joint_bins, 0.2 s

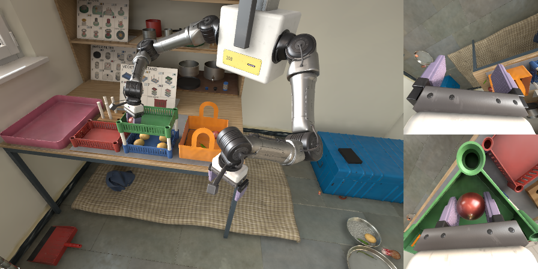R joints 54 56 -78 101 58 -69 -132, 512 -322 193, 21 0 -98, 1 -100 0, 49. L joints 39 31 -26 93 45 -115 26, 550 302 287, 0 0 -100, 0 -100 0, 94. Torso joints 481. Base. Camera 903 499 813, -58 -51 -63, -68 73 4

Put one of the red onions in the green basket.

127 126 127 124 127 130 127 106 128 128 128 128 128 128 128 255 128 128 128 128
